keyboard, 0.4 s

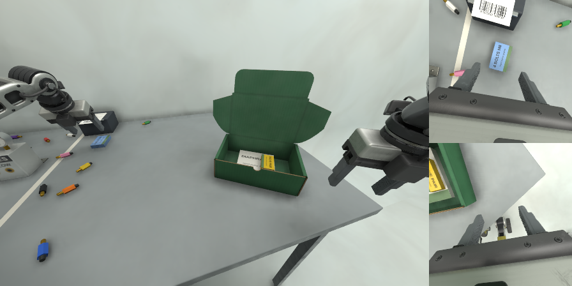R 295 235 200, 5 99 16, 96 0 -28, 70. L -477 254 477, -14 88 45, 96 0 29, 77. Base. Head 18 34. Camera 346, 0 55 83, 100 0 0

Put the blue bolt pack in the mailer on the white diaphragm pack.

R> d42 s14 L> a10 f49 w26 e3
